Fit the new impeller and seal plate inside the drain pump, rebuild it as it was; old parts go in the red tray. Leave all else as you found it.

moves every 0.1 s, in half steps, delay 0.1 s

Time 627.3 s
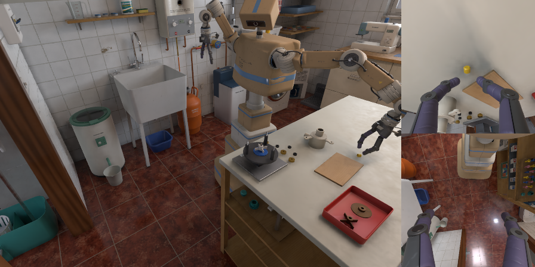C533 R505589604500600500538500408126t500426646i500574647e521524657 L679661456466594504488500401031t500524646i500477647e664571501

L501496502
hold
L501500502t500498499i500502499
L502510503500502500500t500498500i500501500
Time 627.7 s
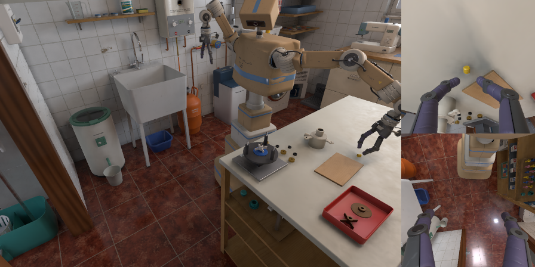C533 R505589604500600500538500408126t500426646i500574647e521524657 L679661456466594504488500401031t500524646i500477647e664571501

L502522503i500501500
L502530503500502500500
L502530503
L499520503
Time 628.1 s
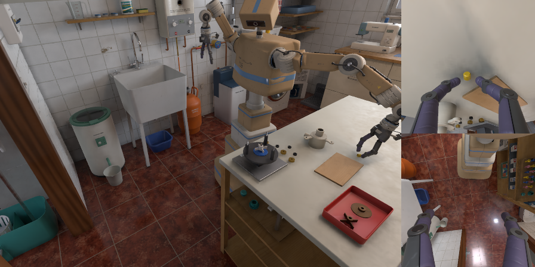C533 R505589604500600500538500408126t500426646i500574647e521524657 L680666456466594504487500401028t500522646i500478647e664576500

L499512503
L499504503
hold
hold
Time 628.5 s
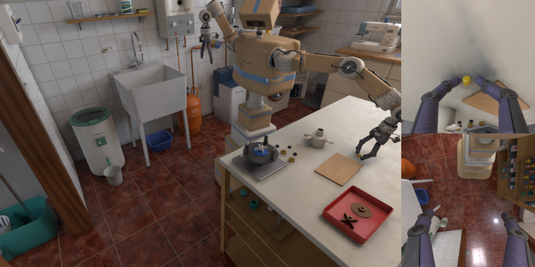C533 R505589604500600500538500408126t500426646i500574647e521524657 L680669456466594504487500401028t500522646i500478647e664579500

hold
L500502504
L502502506t500501500i500501500
hold
hold
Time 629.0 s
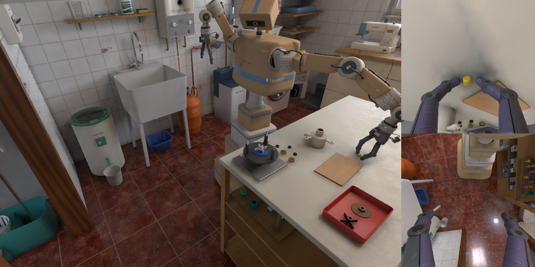C533 R505589604500600500538500408126t500426646i500574647e521524657 L680669456466594504487500401028t500523646i500478646e664579500

hold
L500500504t500495500i500504500
L500496504
Li500504500
Lt500495500i500504500
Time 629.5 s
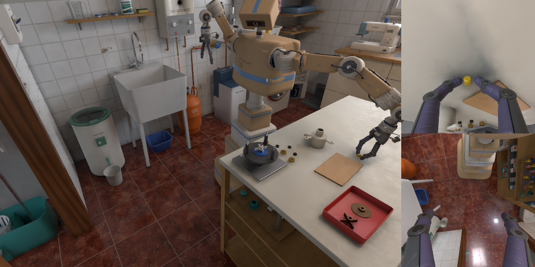C533 R505589604500600500538500408126t500426646i500574647e521524657 L680669456466594504487500401021t500520646i500482646e664579500

Lt500495500i500504500
Lt500495500i500504500
Lt500494500i500504500
Lt500499500i500502500
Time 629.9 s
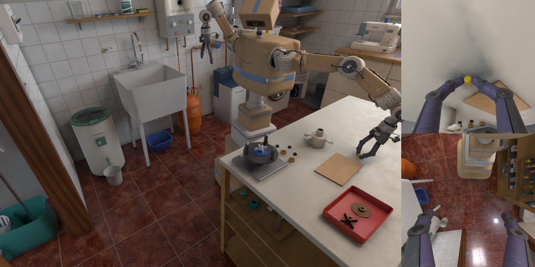C533 R505589604500600500538500408126t500426646i500574647e521524657 L680669456466594504487500401013t500515646i500485647e664578500

Lt500496498i500505498
L499498503t500493496i500511495
Lt500490496i500515494
Lt500492497i500511496
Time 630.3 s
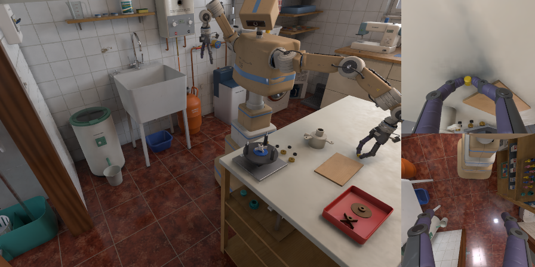C533 R505589604500600500538500408126t500426646i500574647e521524657 L680669456466594504487500401010t500514646i500487646e664578500

Lt500496499i500506498
Li500505499
Li500505498
hold
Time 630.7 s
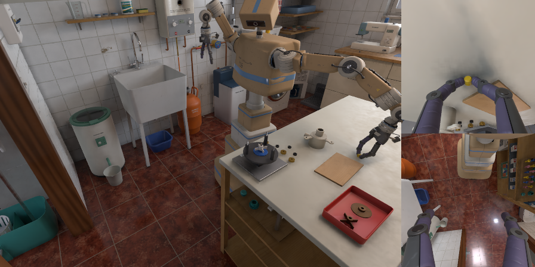C533 R505589604500600500538500408126t500426646i500574647e521524657 L680669456466594504487500401011t500514646i500486646e664578500

hold
L498492504
L500486504501500497500
L508476509499496491500
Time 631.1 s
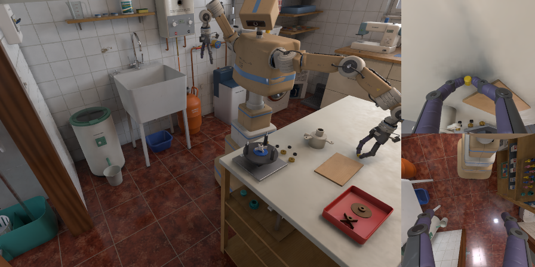C533 R505589604500600500538500408126t500426646i500574647e521524657 L680669456466594504487500401011t500514646i500486646e664578500

L513468513497492481500
L519468519498490471500
L523474521498488463500
L526482522497486462500
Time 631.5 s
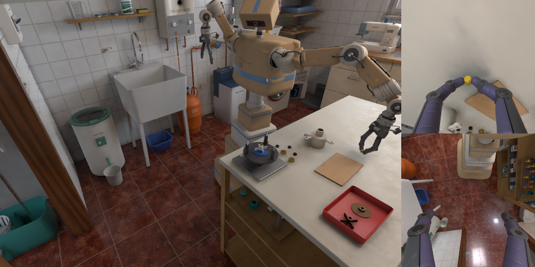C533 R505589604500600500538500408126t500426646i500574647e521524657 L683664458479598502492501400011t500514646i500486646e663566502

L524488520497486462500i500506498
L524492520500486460500
L523496518502486458500
L522498517503486460500
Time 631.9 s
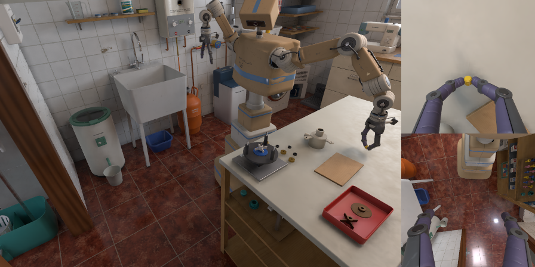C533 R505589604500600500538500408126t500426646i500574647e521524657 L689661462512599501504500400011t500514646i500486646e658555502

L522498517503486460500
L523500518503486460500e473512472
L521500518506486461500e472524468
L522500517508486460500
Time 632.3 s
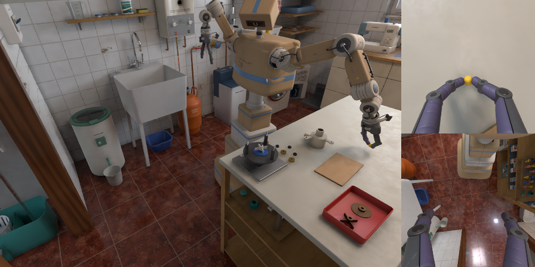C533 R505589604500600500538500408126t500426646i500574647e521524657 L695662466540591506514500401011t500514646i500486646e652554497

L522500517508486460500t500495498i500508497
L524502516508486460500t500496498i500506498
L525502517510484460500t500495498i500508497
L527502516510484460500t500494498i500509497
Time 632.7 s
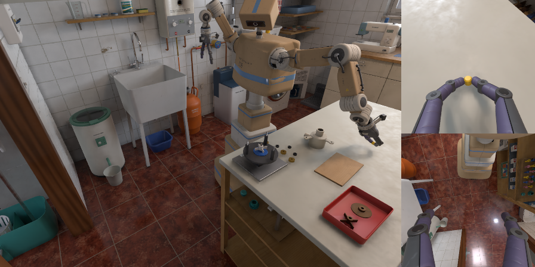C533 R505589604500600500538500408126t500426646i500574647e521524657 L700662468561578515523500403011t500514646i500486646e645562489

L527504516510486460500t500493497i500510496
L530506517513488461500t500492496i500512495
L532508520514486463500t500491496i500513495
L530514521514488465500t500492497i500512495
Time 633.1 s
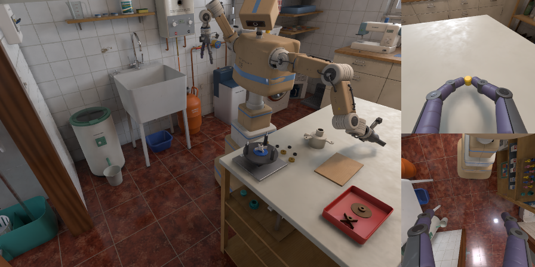C533 R505589604500600500538500408126t500426646i500574647e521524657 L707663472579553530535500406010t500513645i500487646e640580483

L529518520512490471500i500513495
L520518516509492477500
L508516509t500491497e469602526
L502512503e480554517
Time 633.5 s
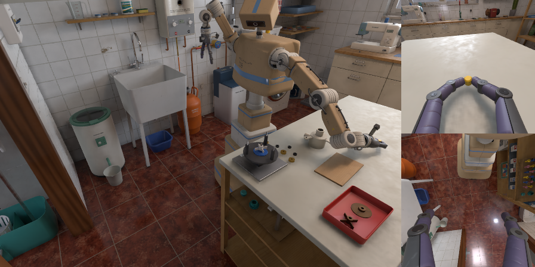C533 R505589604500600500538500408126t500426646i500574647e521524657 L712667476585535540543501410010t500514646i500487646e635609485

L502504503499502498500t500494498i500508497e491524508
Lt500497499i500505499
hold
Li500505498
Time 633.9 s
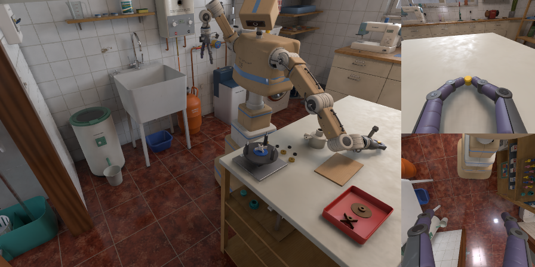C533 R505589604500600500538500408126t500426646i500574647e521524657 L712668476585534540542501409010t500514646i500487646e632616488

hold
L500494504
L502494506
L502494506
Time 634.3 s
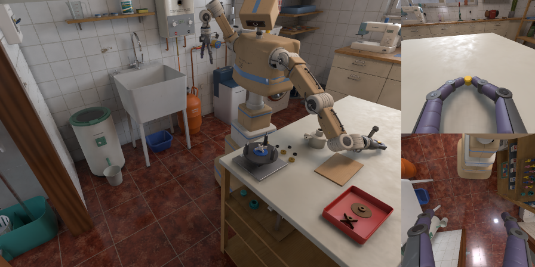C533 R505589604500600500538500408126t500426646i500574647e521524657 L712668475585534540542500409011t500514646i500486646e632615488

hold
hold
L502500506
L502504506
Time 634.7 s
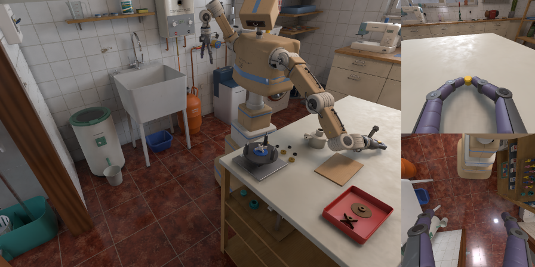C533 R505589604500600500538500408126t500426646i500574647e521524657 L712668475585534539542500409011t500514646i500486646e633615487

L500506504
L499504506e494514506
L499502506e496504500
L500500504e497502499
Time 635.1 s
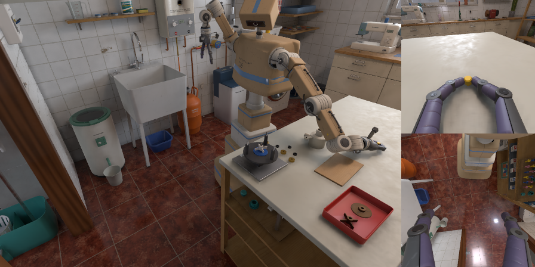C533 R505589604500600500538500408126t500426646i500574647e521524657 L712670476585534540542500409011t500514646i500486646e632618489

Le498504501
L500498504498500501500
L500496504
hold
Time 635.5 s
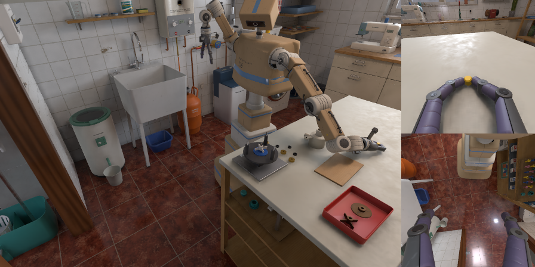C533 R505589604500600500538500408126t500426646i500574647e521524657 L712670476585534539542500409011t500514646i500486646e632618489

hold
hold
L500498504e497504502
Le497504502
hold
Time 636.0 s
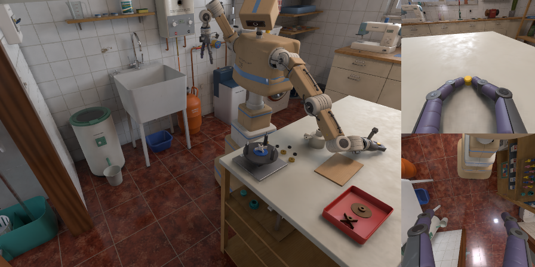C533 R505589604500600500538500408126t500426646i500574647e521524657 L712671475585534539542500409011t500514646i500486646e631618489

hold
Lt500498499i500503499e499498498
Lt500499500i500500501
Lt500502500i500498500e498494497
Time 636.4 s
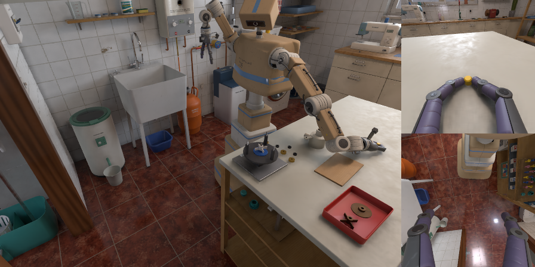C533 R505589604500600500538500408126t500426646i500574647e521524657 L712671475585534539542500409011t500514646i500486646e631618488

Lt500504500i500496500
Lt500510499i500491499e498496497
L502494506t500510500i500493500
L505490511497498507500
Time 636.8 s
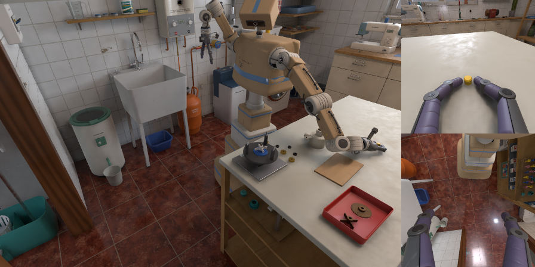C533 R505589604500600500538500408126t500426646i500574647e521524657 L712670476585534539542500409024t500521646i500480646e631616488

L503488508492500514500t500501500
L501486502487502525500
L500484500484500534500
L501482502482500540500t500499500
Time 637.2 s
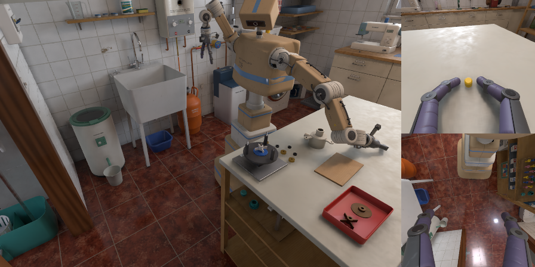C533 R505589604500600500538500408126t500426646i500574647e521524657 L713669476580547536542499409030t500524646i500478646e637600484

L502482506482500540500
L503484508482500540500
L503484505482500540500
L503486505483500541500e532438527
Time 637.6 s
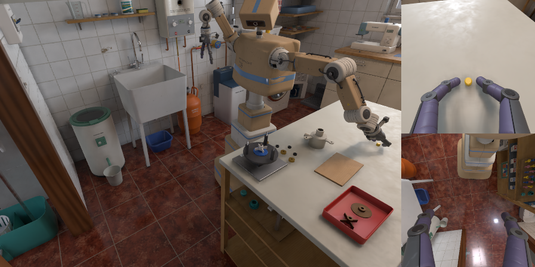C533 R505589604500600500538500408126t500426646i500574647e521524657 L713667476566569529541499409029t500524646i500478646e643576484

L505484504482500542500e540446534
L505486504482500540500e546460539
L506484506481500538500e553468547
L506488506482500540500
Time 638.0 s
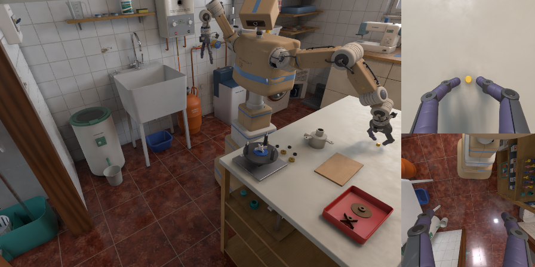C533 R505589604500600500538500408126t500426646i500574647e521524657 L713665476540590518542500409029t500524646i500478646e650564491

L508486505482500540500
L505486504481500538500
L505488504483500537500e560514561
L505488504486500530500e552520552
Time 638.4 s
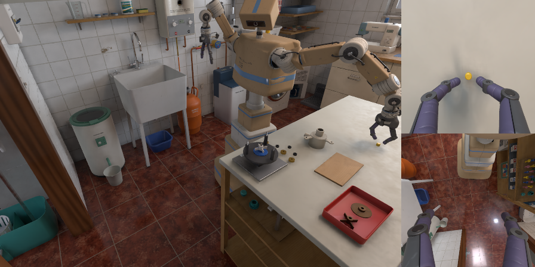C533 R505589604500600500538500408126t500426646i500574647e521524657 L713663476513599506542500409029t500524646i500478646e662561502

L503490505490500521500
L502492503495500510500
hold
hold
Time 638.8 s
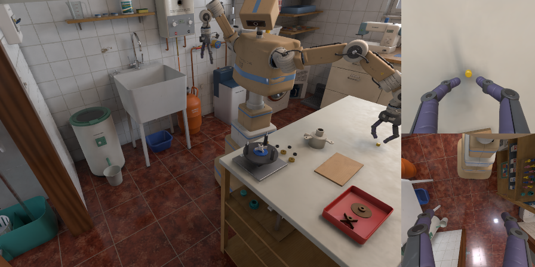C533 R505589604500600500538500408126t500426646i500574647e521524657 L714662477500600500542500409029t500524646i500478646e670564511

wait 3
L498498501
hold
L498498501
hold
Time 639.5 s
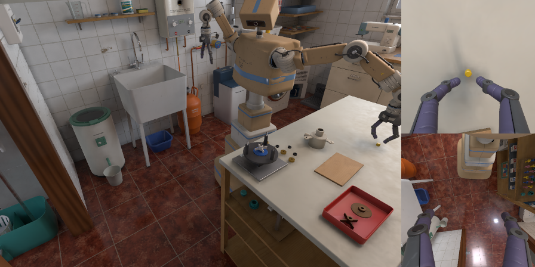C533 R505589604500600500538500408126t500426646i500574647e521524657 L714662476500600500542500409029t500524646i500478646e670564511

hold
hold
L504508502500498500500t500498499i500503499
L508520502t500495499i500508498
L507526503t500499500i500503500
